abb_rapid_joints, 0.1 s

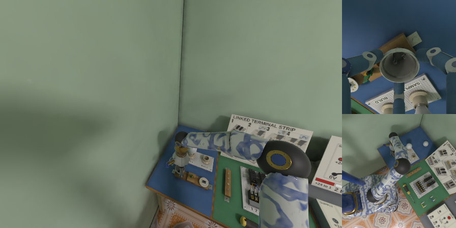R joints -14 46 59 103 134 -59 -130, 315 382 68, 0 -1 -100, 75 66 -1, 53, tips 0 -34 147, 30 18 147, -30 17 147. Torso joints 483. Base. Camera 9 205 723, 63 50 -59, 62 -78 0
MoveAbsJ [-14.1,45.8,59.2,103.2,134.3,-59.2,-129.5], vmax, fine, tool0;
g_MoveTo 53.3;
Set_thumb [0.0,-34.1,146.5];
Set_index [30.3,17.5,146.6];
Set_middle [-30.2,17.5,146.6];
Set_torso [483.3];
Set_base [0.0,0.0,0.0];

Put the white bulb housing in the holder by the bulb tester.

g_MoveTo 34.8;
Set_thumb [0.0,-2.9,132.5];
Set_index [-6.7,-4.5,124.6];
Set_middle [6.9,-4.6,124.6];
Set_base [0.1,0.0,0.0];
